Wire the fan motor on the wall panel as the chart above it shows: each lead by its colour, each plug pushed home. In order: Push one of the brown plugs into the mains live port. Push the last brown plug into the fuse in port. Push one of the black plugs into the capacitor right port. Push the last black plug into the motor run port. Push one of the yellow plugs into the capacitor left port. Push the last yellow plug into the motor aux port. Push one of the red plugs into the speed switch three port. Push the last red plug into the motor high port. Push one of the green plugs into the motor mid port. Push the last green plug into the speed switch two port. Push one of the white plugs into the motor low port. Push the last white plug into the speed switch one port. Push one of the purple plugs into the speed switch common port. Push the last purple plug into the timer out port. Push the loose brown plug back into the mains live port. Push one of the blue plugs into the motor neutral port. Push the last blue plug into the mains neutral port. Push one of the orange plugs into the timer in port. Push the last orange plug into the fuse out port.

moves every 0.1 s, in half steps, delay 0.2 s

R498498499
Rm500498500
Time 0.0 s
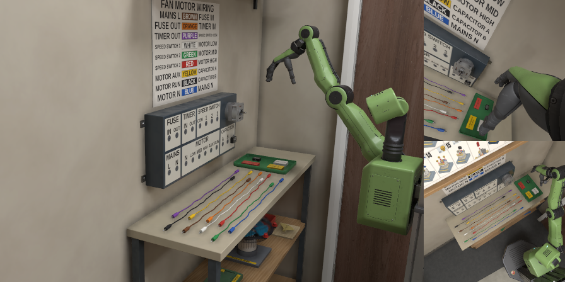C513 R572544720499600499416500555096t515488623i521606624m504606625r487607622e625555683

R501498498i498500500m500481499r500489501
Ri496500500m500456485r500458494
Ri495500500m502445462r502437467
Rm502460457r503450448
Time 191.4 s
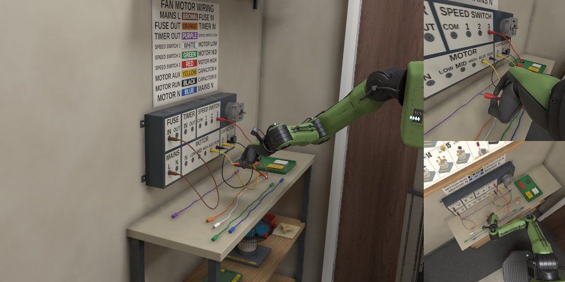C513 R526613633444582509504492600000t518536607i519557608m506544564r490543557e602583655

R445502579497554493500t501506497i501495497
R446494551490542485500i501494497m500501499r500500499
R450490528485526482500t501507496i501493496
R457492516487510490500t500508496
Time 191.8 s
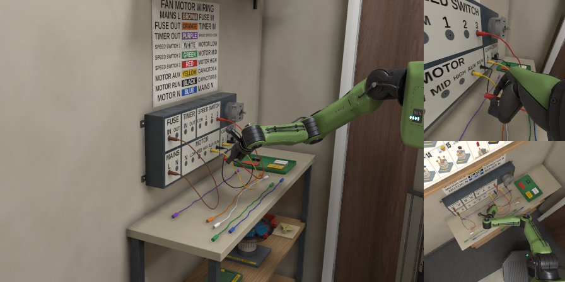C513 R514615656455584531541489590000t518536606i519557608m506544564r490543557e590582646

R463498515492502498500t501509495i502492495
R478500510496498500500
hold
Rt500508496i500493496
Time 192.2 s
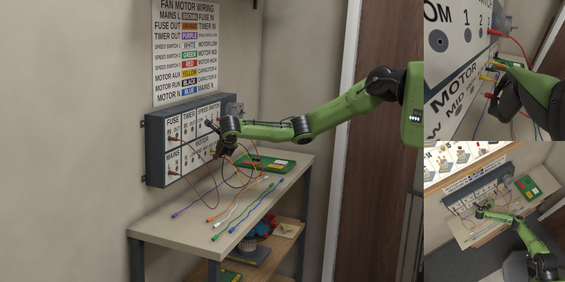C513 R506614659463589527548493588000t518536606i519557608m506545563r490543556e583580641

R502498497501500503500t500505498i500495498
Rt500504498i500496498
Rm500499501
Rr500500501
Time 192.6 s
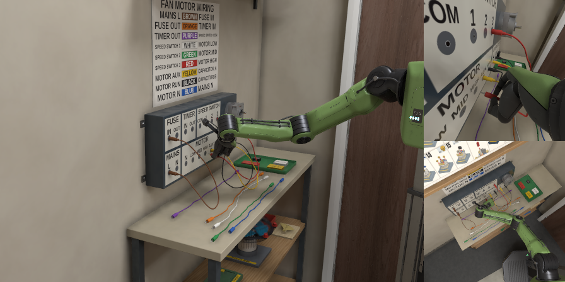C513 R504614660463589526547494588000t518536606i518557608m506545563r490543556e583579641

hold
R501500498
R502498501
R501496503501500498500
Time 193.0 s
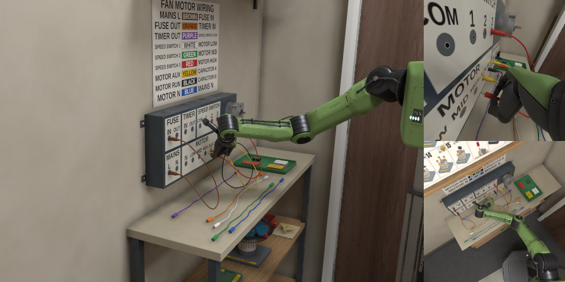C513 R504614660463589526547494588000t518536606i519557608m506544564r490543557e583579641

hold
hold
hold
hold
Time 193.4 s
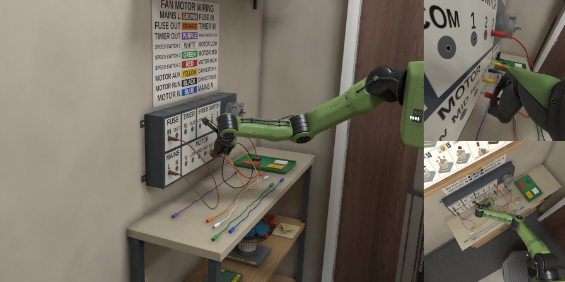C513 R504613661463589526547493588000t518536606i519557608m506544564r490543557e583579641

R501504498502496501500
R497506501502492501500
R495504501502492501500
R493502503
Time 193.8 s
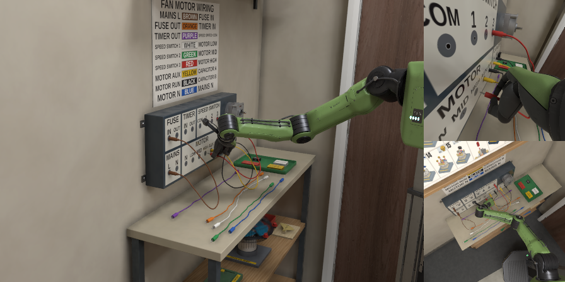C513 R504614661462589526544493589000t518536606i519557608m506544564r490543557e583579642

R492500502497500501500
R490500501
R492500502497500501500
R492500502499500502500
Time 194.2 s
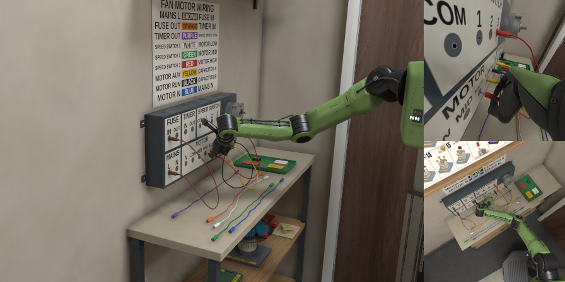C513 R502614662462589525543494590000t518536606i519557608m506544564r490543557e582578641

R495500501i501495497
R497500501t501505498
Rt501506497i501494496m500501499r500500499
Rt501507497i501493496
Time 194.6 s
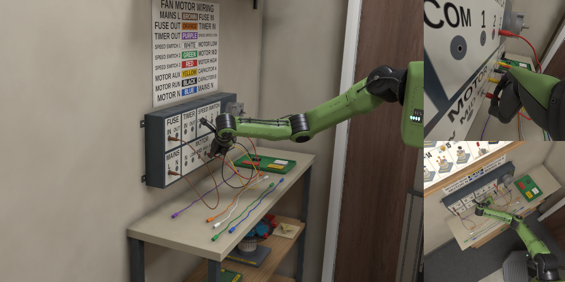C513 R501614662461589524543495590000t517536606i518557608m506544564r490543557e582578641

Rt502510495i502490494
R498498499t503516491i503485490m500499501r500500501
R498496499t504520488i505481487
Rm501500500r499500500
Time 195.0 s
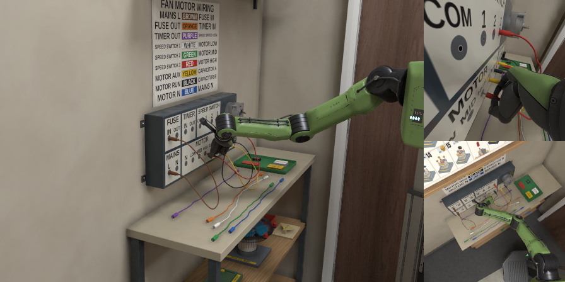C513 R501614663461589524543495590000t517536606i518557608m506545563r490543556e582578641

R498496499m500501499r500500499
R492496502499500502500i505481485
R485498505496500502500
R481498508496500502500
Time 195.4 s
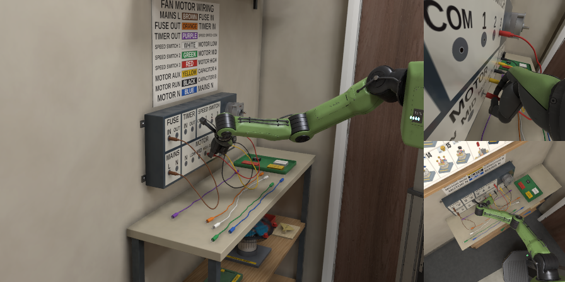C513 R500614663461589524543495590000t517537606i518557608m507545563r490543556e582578641

R480498509496498502500
R480500509
R483500509498500503500
Rt505519488i504481486
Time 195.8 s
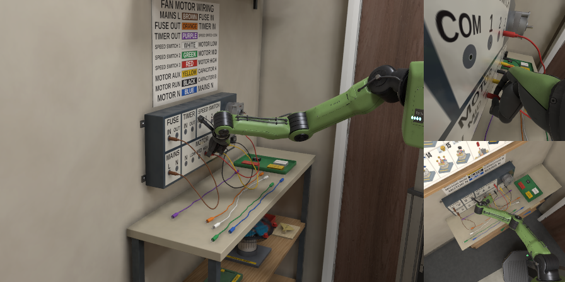C513 R498613664460589521543498590000t515537606i518557608m506545563r490543556e580577639

R490500505
R493500503500498500500
R498500503
R499500502
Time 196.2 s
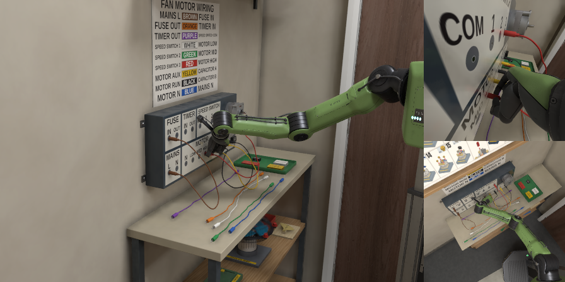C513 R497613664459589521544499590000t514538605i518558608m506545563r490543556e579576639

R499500502500500500500e497496498
hold
hold
hold
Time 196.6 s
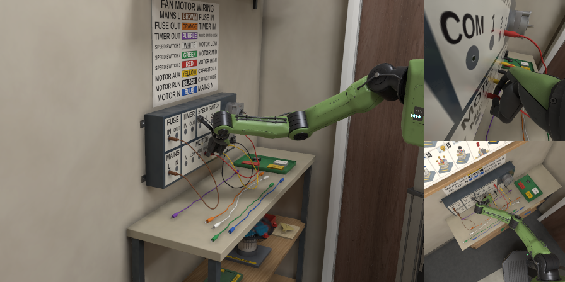C513 R498614664460589521544498590000t515538606i519558609m506545563r490543556e579577639

R503500499502498501500
R507500497t504515491i503484490
Rt501505497i501494497
R507500497500500500500t499499500i500501500
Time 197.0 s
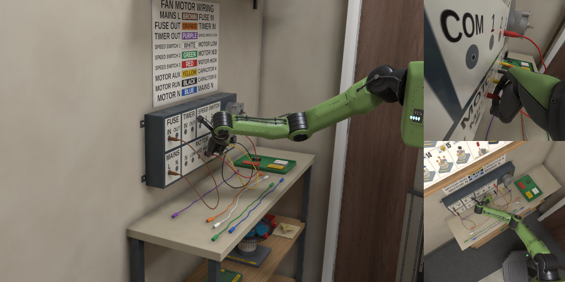C513 R498614664460589522543498590000t515538606i519557609m506545563r490543556e580577639

Rt499498500i500502500
Rt499496502i499504500
Rt500496501i500504500
R501500498500500500500t501494501i499504499m500499505r500498504
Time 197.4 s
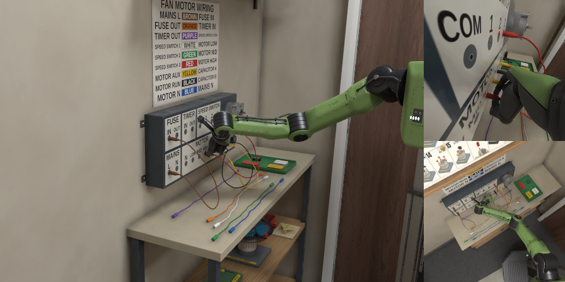C513 R498613664460589522544497590002t515536606i519559609m506545563r490543556e580577640

Rt502496500m500498507r500499505
R504500498t502499499m500498508r500499505
R504500498m500500506r500499505
R507498497t501498500i500502500r500499505
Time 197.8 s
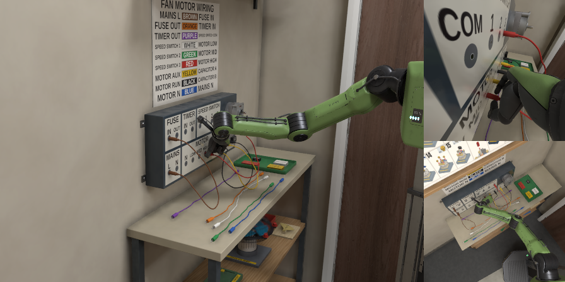C513 R498614664460589522544497590008t516530607i518564608m506543570r490542561e580577640

R518486490504502498500m500500502r500499504
R535474481507504497500
R540472475511502502500m500500501
R542476474515494507500
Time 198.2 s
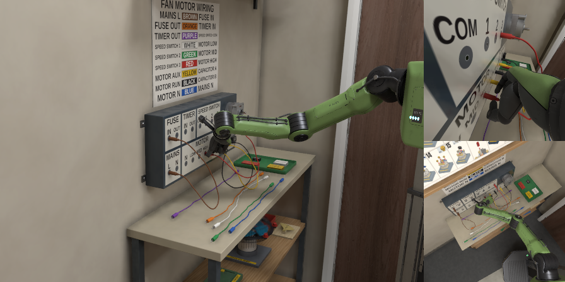C513 R500612662461589524545495589011t517529607i518565608m506543573r490540566e581577640

R549490476522480511500
R560502478528466508500
R570514481532454494500
R574520482532450477500
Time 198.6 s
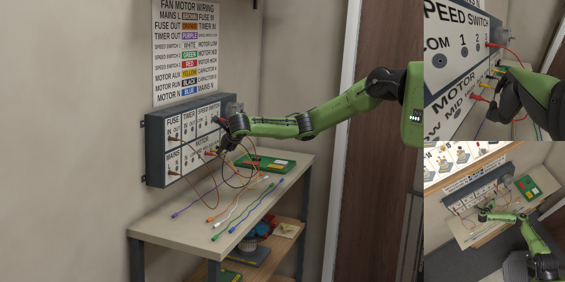C513 R510608658454583532536485592011t517528607i518566608m506544574r490540566e588578648

R579524482534450467500
R585524483535452461500
R590530491537456454500
R593538500534462451500
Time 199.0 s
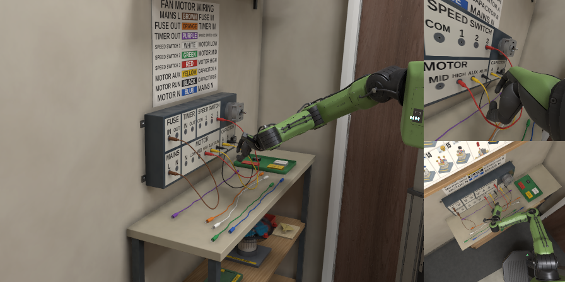C513 R530611655457583536492457590011t517528607i518566608m506544574r490540566e602567667

R594552514532472447500
R594564531529480445500
R591572543524486444500
R587576550521492445500
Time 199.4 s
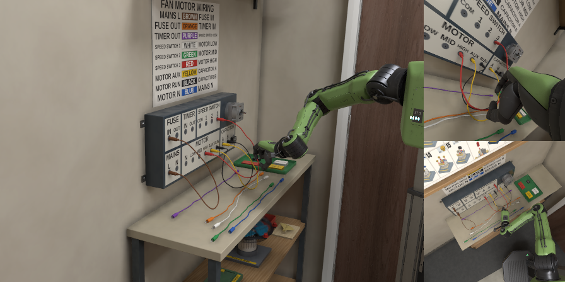C513 R548619658476586546458448574011t517528607i518566608m506544574r490540566e605559672

R581576560520496444500
R570574566520494444500
R546564574521490442500
R517550576522484441500
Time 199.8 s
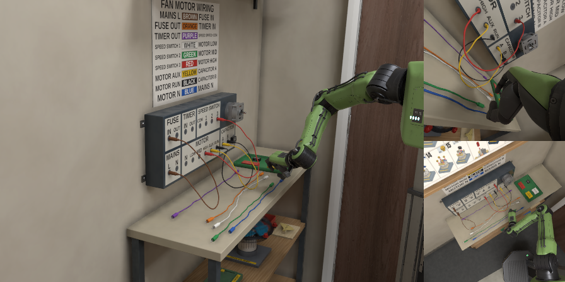C513 R567634672508581559434460564011t517528607i518566608m506544574r490540566e614560675

R479522550522476443500
R455502520518472450500
R460510501505478468500
R477526496495488485500
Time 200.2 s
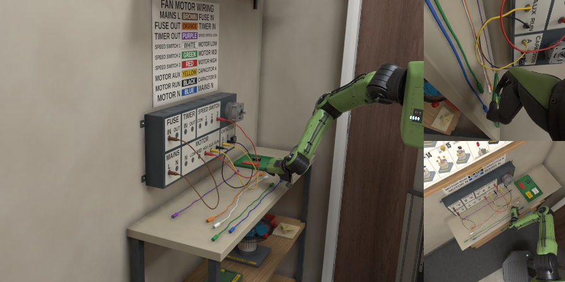C513 R569641686529562573414484548011t517528607i518566608m506544574r490540566e618563675

R493522496493496496500
hold
hold
hold
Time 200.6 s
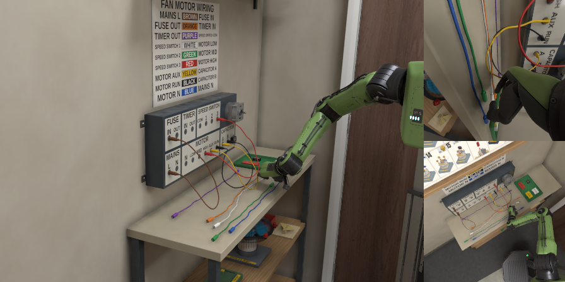C513 R564644686531560574409495542011t517528607i518566608m506544574r490540566e617566674

R497516498497500498500t500503500i500497500
R496530500492502498500t500503499i500497499
R498536499492502498500t500502500i500498500
R499532497492502498500t500502499i500498499
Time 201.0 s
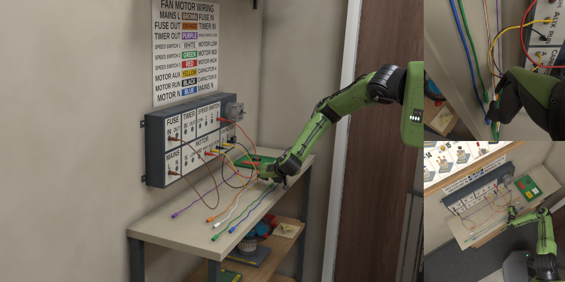C513 R564646686531561573409497542009t517530607i518564608m506544574r490540566e617567673

R502522497t500501500i500499500
Rt501501499i501497499m500500499r500500499
Rt502504498i501494498m500500497r500500497
Rt502507497i502491496
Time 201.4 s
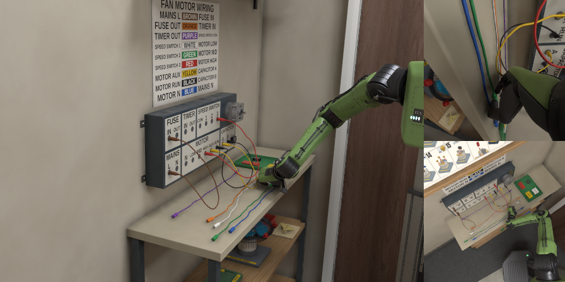C513 R564651686533564569410499544007t516532606i518564607m506544574r490540566e619571672

Rm500500497r500500497
R502502497i501493499m500500497r500500497
R502482497506498501500m500500497
R501456498512498503500t502505499i501494499m500500497r500500497
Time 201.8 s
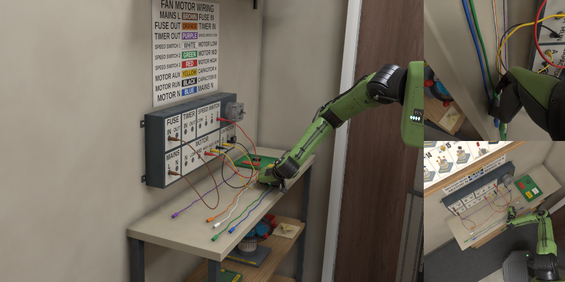C513 R564651686533564569410499543001t517536604i519559605m506544570r490540562e619571672

R501438498519498504500t501505498m500500497
R502436497521498503500t500503499i500497499m500500497r500501497
R502458497t500504499i500496499m500500497
Rt500505498i501495498r500501498
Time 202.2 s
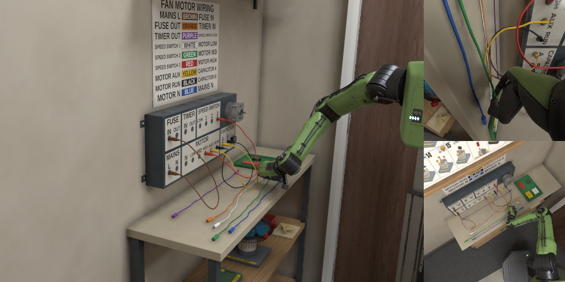C513 R563641686530558576409493541000t518535605i519558607m507544566r490540559e616566674

Rt500504498i501496498m500501498r500501498
R503500499501500498500t500502499i500498499r500501499
Rm500501500r500501500
R502500497
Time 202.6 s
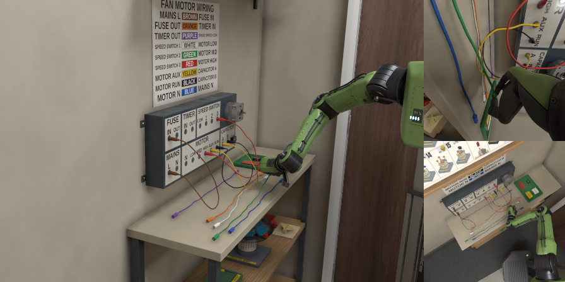C513 R563638686530555578409491541001t518535606i519558607m507544563r490542556e614563674

Rt500503499i500497499
R504500500503498495500
R514494508509490485500
R518488513515478472500
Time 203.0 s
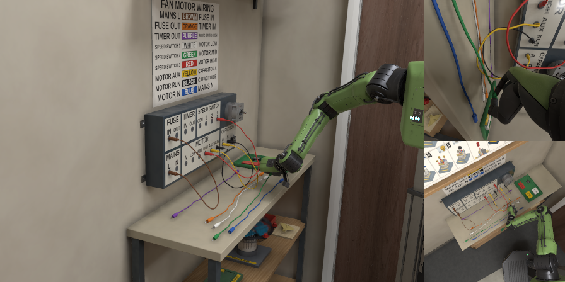C513 R564638686530554578409492541001t518535606i518558607m507545564r490543557e614563674

R515484514519468460500
R513482510522464452500
R513482505523462451500
R514482492522460448500
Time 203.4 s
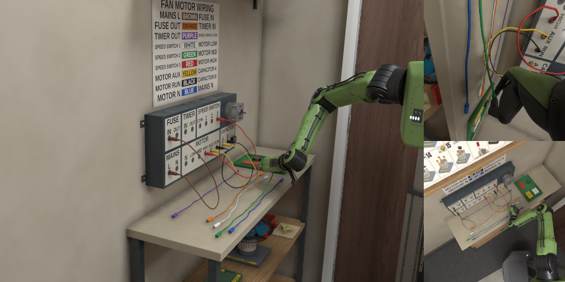C513 R567633690525535590403515520001t518535606i518558607m507545564r490543557e611555676

R514478476524460449500
R505474461523460451500
R486472445524458452500
R469470435523456453500t501504499
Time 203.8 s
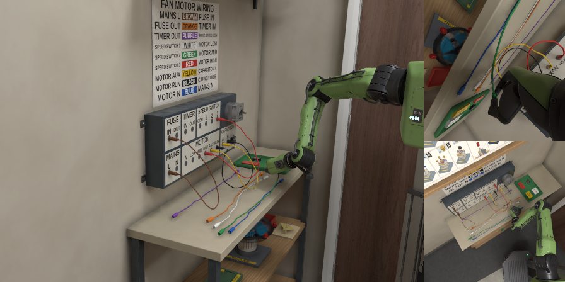C513 R568628688507516599411545500001t518535606i518558607m507545564r490543557e606548676

R461468430523458458500m500500501r500500501
R459466429522464464500
R458466430520472470500i501496498
R458468435514478476500t500505498i501495498m500500499r500500499
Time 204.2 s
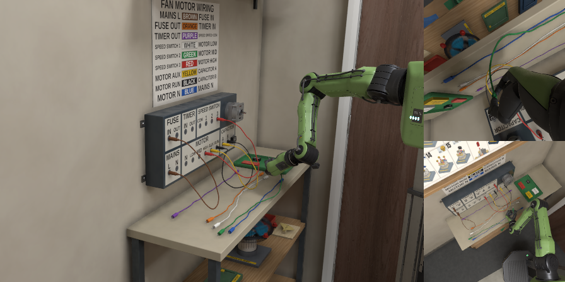C513 R560621674479501598433573485001t518535606i518558608m507545564r490543557e599544673

R458474438511482478500t500506497i501494497
R454478440510486480500i501493497
R450484444507488481500t501507496i501493496m500500499
R442490449504492481500t501508496i502492496
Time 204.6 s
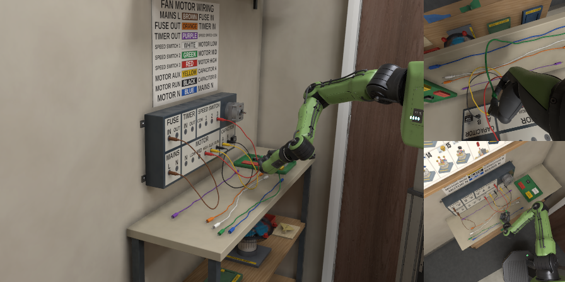C513 R550614661464498593450585483001t518536606i518558608m507545564r490543556e604553673

R432496454505494480500r500501499
R419500456503496476500
R406502458502496473500
R394502462499496471500
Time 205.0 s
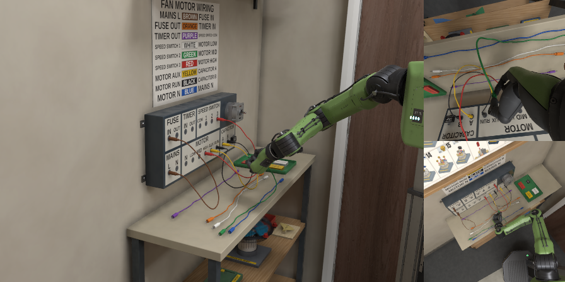C513 R536611652460501592465592483001t518536606i519557608m507545563r490543556e607573666

R386502469497496470500
R388502484495496474500
R402502504495496485500
R422502516
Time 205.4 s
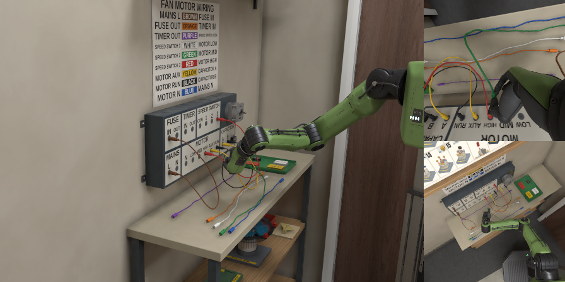C513 R513611646460513591486597480000t518536606i520557608m507545563r490544555e595587646

R444502520497496501500
R463502515
R481502505
Rt501507497i500494496
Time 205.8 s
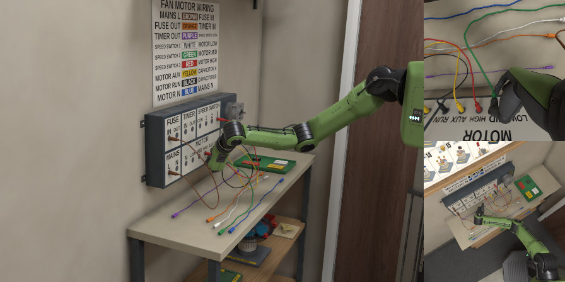C513 R498611650459517589491597477000t518536606i520557608m507545563r490544555e585585636

Rt501504498i500496498
Rt501503498i500497498r500500501
Rm500500501r500499501
hold
